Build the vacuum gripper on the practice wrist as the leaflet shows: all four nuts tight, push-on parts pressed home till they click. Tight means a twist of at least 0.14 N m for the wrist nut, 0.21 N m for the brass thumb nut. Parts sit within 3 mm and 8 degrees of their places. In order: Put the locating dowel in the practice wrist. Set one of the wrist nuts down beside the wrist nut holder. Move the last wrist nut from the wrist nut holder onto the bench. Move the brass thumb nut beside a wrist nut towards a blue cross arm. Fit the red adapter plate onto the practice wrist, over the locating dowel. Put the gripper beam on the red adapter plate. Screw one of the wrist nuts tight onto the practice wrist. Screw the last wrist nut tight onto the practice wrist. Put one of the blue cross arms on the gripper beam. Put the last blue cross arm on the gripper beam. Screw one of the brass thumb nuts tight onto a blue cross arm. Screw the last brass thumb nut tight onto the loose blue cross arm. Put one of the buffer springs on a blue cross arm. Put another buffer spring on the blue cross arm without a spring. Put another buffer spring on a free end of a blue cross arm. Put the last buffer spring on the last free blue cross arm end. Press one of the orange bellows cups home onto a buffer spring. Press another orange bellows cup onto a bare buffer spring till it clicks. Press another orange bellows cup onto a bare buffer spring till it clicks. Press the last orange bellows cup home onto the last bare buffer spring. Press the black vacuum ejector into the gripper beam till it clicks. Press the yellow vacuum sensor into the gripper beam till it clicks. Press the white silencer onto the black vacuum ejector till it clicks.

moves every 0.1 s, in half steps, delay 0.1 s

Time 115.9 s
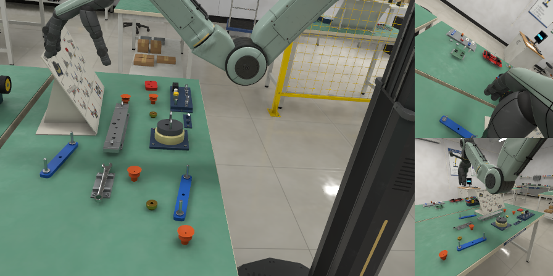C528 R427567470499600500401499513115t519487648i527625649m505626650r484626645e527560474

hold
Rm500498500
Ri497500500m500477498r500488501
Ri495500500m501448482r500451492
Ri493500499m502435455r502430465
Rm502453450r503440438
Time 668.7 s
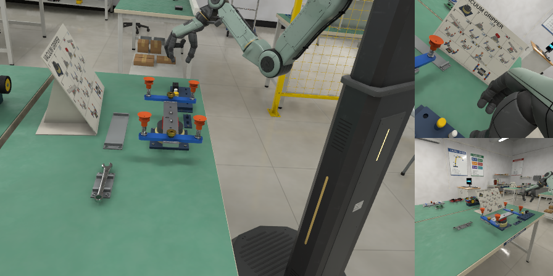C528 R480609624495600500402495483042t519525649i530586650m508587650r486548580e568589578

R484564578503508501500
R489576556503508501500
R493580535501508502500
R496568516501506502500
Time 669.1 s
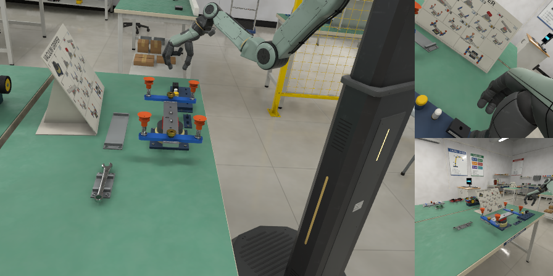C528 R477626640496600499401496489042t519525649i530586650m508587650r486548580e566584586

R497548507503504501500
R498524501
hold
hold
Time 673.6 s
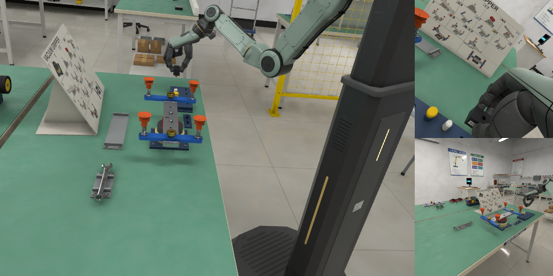C528 R478618624494600500401494490019t520537648i530575650m507575650r486551568e570590575

R504462402
R503474396
R502484394
R502490394496498498500
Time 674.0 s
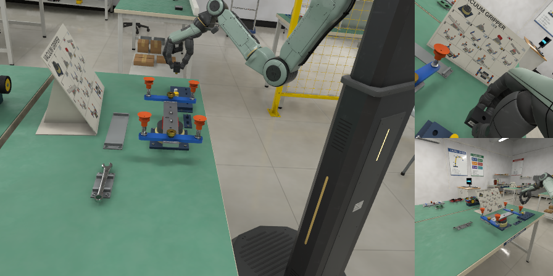C528 R479610602494600500401494490019t520537648i530575650m507575650r486551568e574595564

R503490396
R503492396
R504492395
R504492395
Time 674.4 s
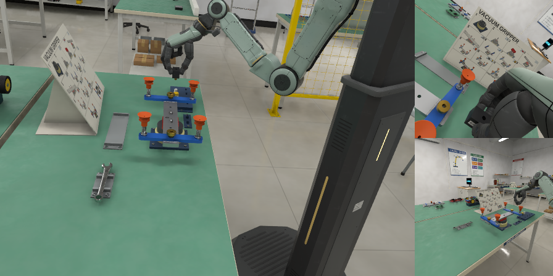C528 R480608582495600499401495490019t520537648i530575650m507575650r486551568e578597557

R504492395
R503492396
R503492396
R503494396
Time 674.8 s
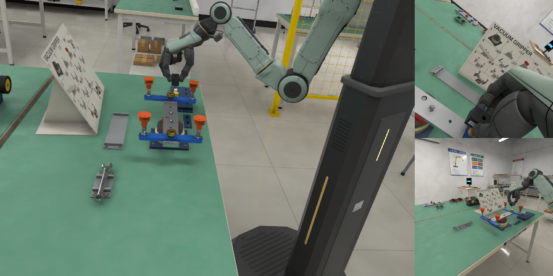C528 R481606558495600499401495490019t520537648i530575650m507575650r486551568e582599549

R503492396498498501500t503537485
R503496396
R503502396
R504516397
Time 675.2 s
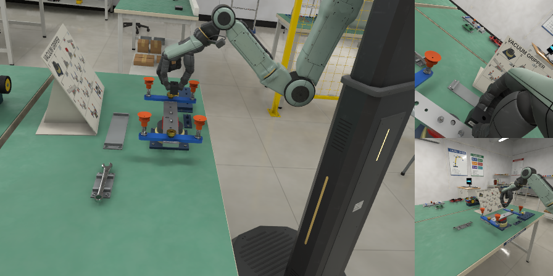C528 R482605535494600499401494489019t519537648i530575650m507575650r486551568e584599544

R502530403
R502548422
R503560442
R502556468
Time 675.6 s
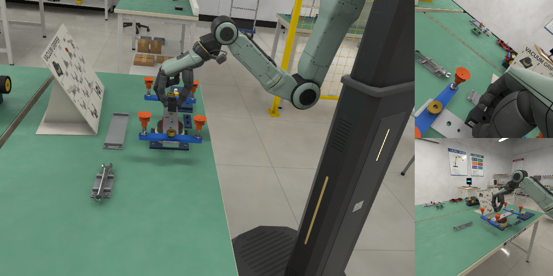C528 R483612514494600499401494489020t519537648i530575650m507575650r486551568e587600540

R503544489
R502524499
R500508500
hold
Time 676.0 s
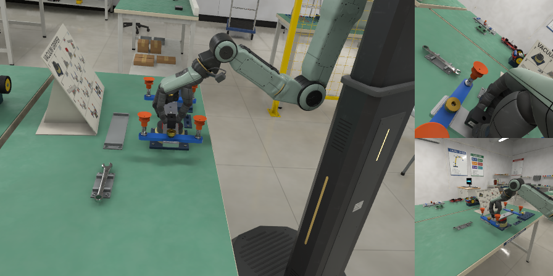C528 R483621509494600499401494489020t519537648i530575650m507575650r486551568e591600540

hold
R499508503499500498500
R499516503
R498516501
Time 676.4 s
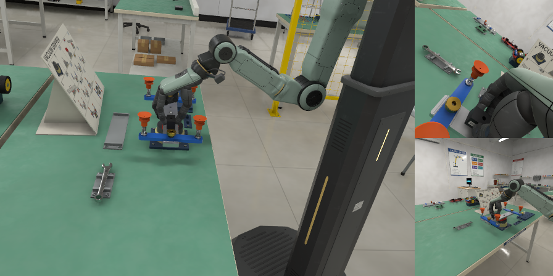C528 R483623510495600498401495489020t519537648i530575650m507575650r486551568e591600540

R500514500
hold
hold
hold
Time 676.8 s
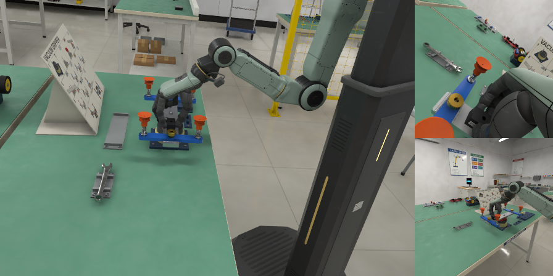C528 R483625510495600498401495489020t519536648i530575650m507575650r486551568e592600541

hold
hold
R498500501
R498506501
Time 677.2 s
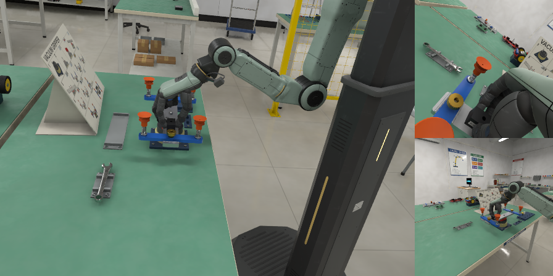C528 R483625510495600498401495489020t519536648i530575650m507575650r486551568e592600541

R500510500
R500516500
R498520501
R500526500501500497500
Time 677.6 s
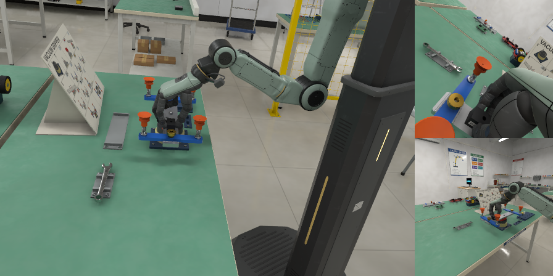C528 R483625510494600498401494489019t519536648i530574650m507574649r486551568e593600541

R500530500t505538484i498480493
hold
hold
R500518500
R500510500
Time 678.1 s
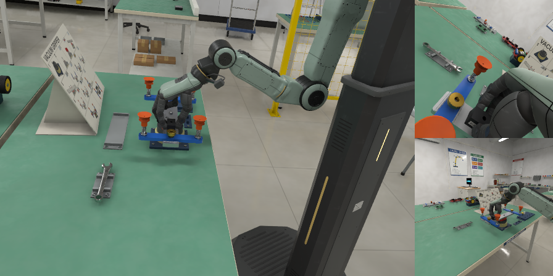C528 R483626510494600498401494489019t520535648i531574650m507574649r486551568e593600541

R500502500
R500494500
R500494500
hold
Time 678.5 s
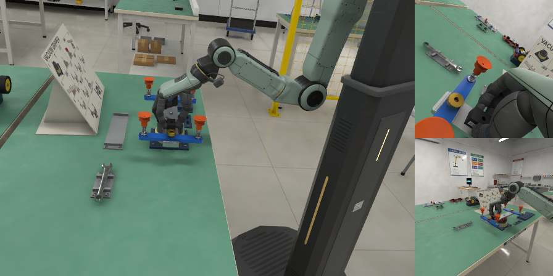C528 R483625510496600498401495489020t520536648i531574650m508574649r486551568e592600541

hold
Rt502521494i498490497m500491496
Rt500499500i500499500m500499500
Ri500501500m500501500
hold
Rt500501499i500501499m500501499
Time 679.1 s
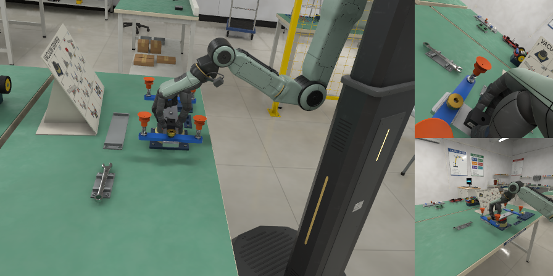C528 R483625510495600498401495489024t520533649i531576650m508576650r486551568e592600541

Rt500500499i500501500
Rt500496500i500505500m500505500r500500501
Rt500493500i500509500m500509500r500498505
Rt500492500i500509499m500510500r500499506
Rt500495500i500506500m500506500r500499506
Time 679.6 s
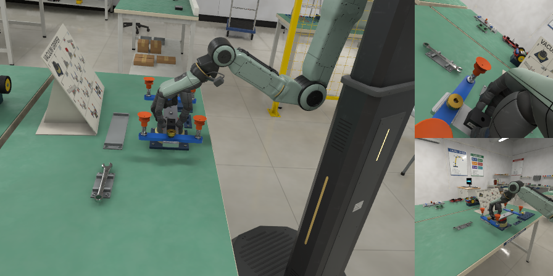C528 R483625510495600498401495489032t520529648i531581650m508581650r486551569e592600540

Rt500499500r500499506
Rr500499505
R500492500r500499504
R500478500
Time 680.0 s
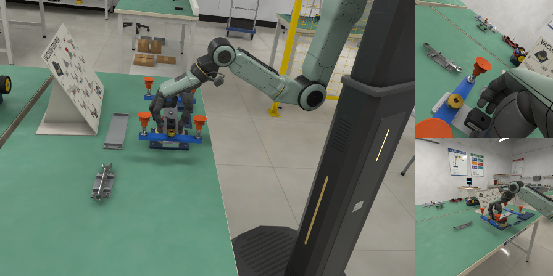C528 R483625510495600498401495489042t520525648i531587650m508586650r486549577e592600540

R500468500
R500470500
R500480500
R500492500
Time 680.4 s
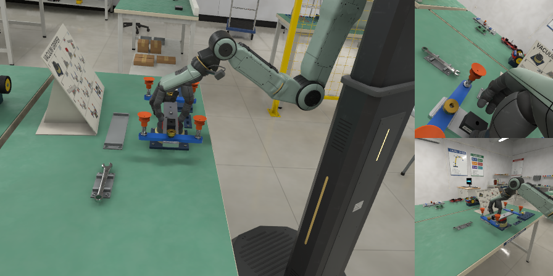C528 R483618510495600498401495489042t520526648i531587650m508586650r486548579e589600540

R500498500
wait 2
Rt500499500i500502500m500499500
Rt500491502i498511502m499490496
Rt499477502i495524502m499471473
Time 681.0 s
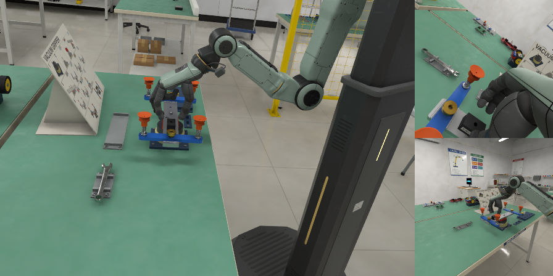C528 R483618510495600498401495489043t520525648i531588650m508586649r486548579e589600540

Rt500468500i493529500m500470455
Rt500471497i493526496m498481454
Rm500493472
Ri495506497m501499486
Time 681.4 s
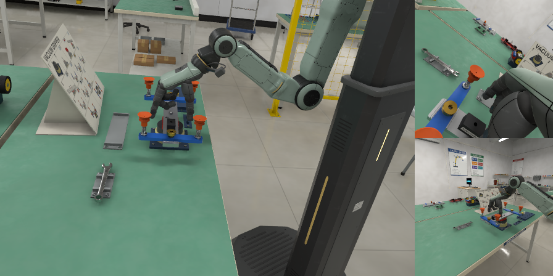C528 R483618510495600498401495489073t519494649i524619651m506554606r486548579e589600540

Rm501499493
Rm501500495
hold
hold
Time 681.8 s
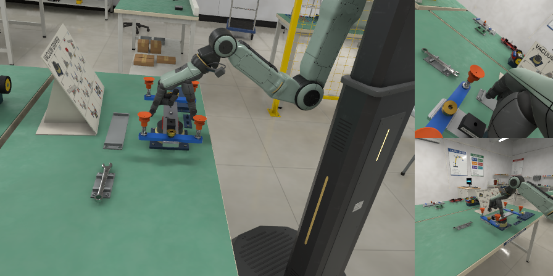C528 R483618510495600498401495489080t519487647i520620650m508553591r486548579e589600540

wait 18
R501476509500502500500t500508501i500498500
R501452521500506500500t500512501i500495500
R498442548500508500500t500514501i500493500
R500448574502510499500t500512500i500496498
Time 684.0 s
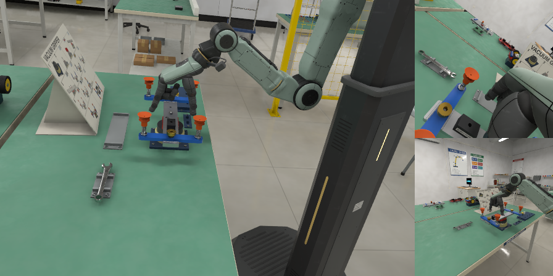C528 R483612512495600498401495491070t520494648i520614652m508553590r486548579e587600539

R500462593502512499500t500511500
R501476602502512499500t500511500i500496499
R501486607502512499500t500511500i500493500
R501490607500512500500t500511500i500490500
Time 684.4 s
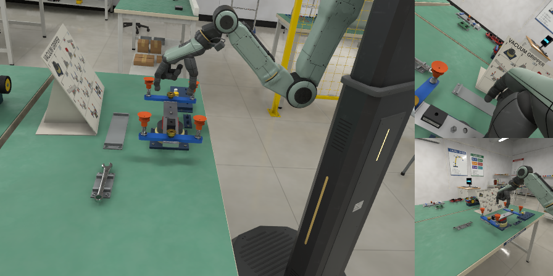C528 R483603534495600499400495500051t520510649i520608650m508553590r486548579e584599543

R498490606502512499500t500510500i500490500
R498492606503512501500t500509500i500490500
R501492607503514501500t500509500i500489500
R501492607502514499500t500507500i500489500
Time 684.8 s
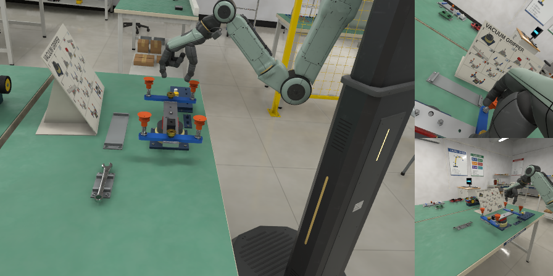C528 R482602558495600499401495510032t520523649i520595650m508553590r486548579e582598548

R500494605502512499500t500502500i500495500
R498500606503512501500t500502500i500495500
R498508606503512501500t500502499i500496499m500500499
R500516605502512499500t501515497i502484497m500500497r500500498
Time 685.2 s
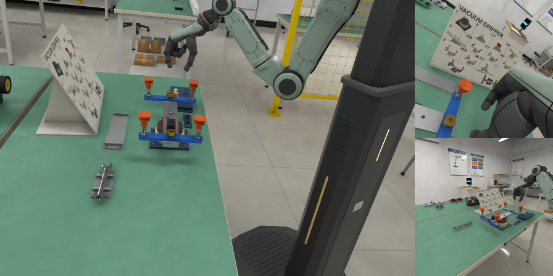C528 R482601579495600500402495518024t519527649i520587650m508553590r486548579e578597553

R501530599502512499500t500501500i500498500m500499500r500500501
R502546592503514501500t501508499i501492499m500500499r500500499
R501562579503514501500t499493502i498507502m500500502r500500501
R500576566503512501500
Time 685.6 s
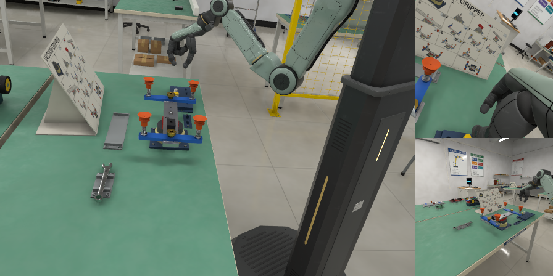C528 R482607601496600500404496527013t520534648i521579649m508552589r486548579e577596560

R499586545503512501500i499506501r500500501
R499586526503512501500
R501570513503508501500
R500550504503506501500
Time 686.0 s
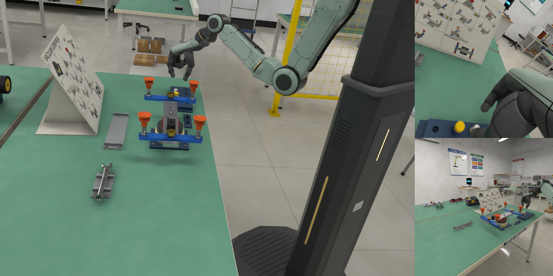C528 R482625612496600501407496535020t519529649i520584650m508552590r486548580e580597559

R498526501
hold
R501500497501500502500
hold
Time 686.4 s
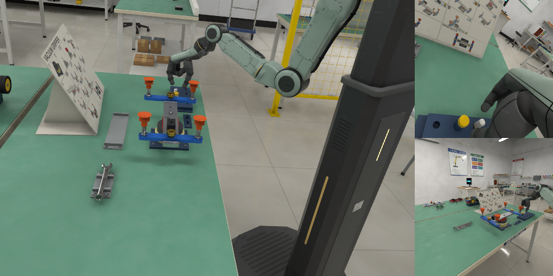C528 R481632613496600502408496538020t519529649i520584650m508552590r486548580e582598558

R501502497
R496512486
R492522475
R492528479
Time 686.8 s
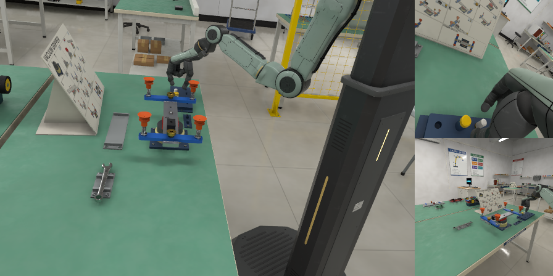C528 R481634611495600502408495538020t519529649i520584650m508552590r486548580e583598556

R496532489498500501500
R500532496
R500528500
R500516500
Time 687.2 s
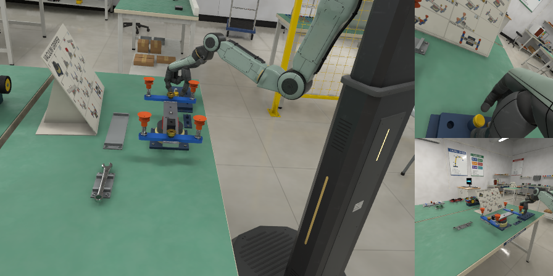C528 R480640609495600502408495538020t519529649i520584650m508552590r486548580e584598556

hold
hold
hold
Rt501504500i500498500
Rt500508500i500495500
